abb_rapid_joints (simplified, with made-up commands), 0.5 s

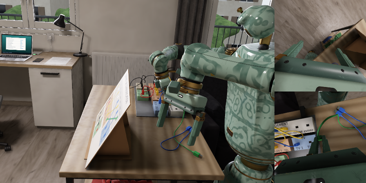R joints 97 42 -88 107 -118 123 21, 420 -182 119, -32 -1 -95, -5 100 0, 14. L joints 138 59 -116 109 -120 108 -134, 503 344 237, 20 15 -97, 57 -82 -1, 110. Torso joints 268. Base. Camera 662 932 582, -7 -93 -36, -100 5 6
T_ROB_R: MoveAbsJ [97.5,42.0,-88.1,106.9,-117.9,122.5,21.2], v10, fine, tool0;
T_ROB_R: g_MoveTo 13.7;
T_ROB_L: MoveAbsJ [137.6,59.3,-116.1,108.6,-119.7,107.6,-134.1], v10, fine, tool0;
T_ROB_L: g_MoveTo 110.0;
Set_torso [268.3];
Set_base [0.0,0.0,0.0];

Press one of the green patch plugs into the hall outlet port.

T_ROB_R: MoveAbsJ [95.7,48.4,-94.1,104.2,-110.3,131.0,11.0], v200, fine, tool0;
T_ROB_R: g_MoveTo 0.0;
T_ROB_L: MoveAbsJ [137.5,59.3,-116.1,108.6,-119.8,107.6,-134.1], v10, fine, tool0;
Set_base [0.0,-0.1,0.0];
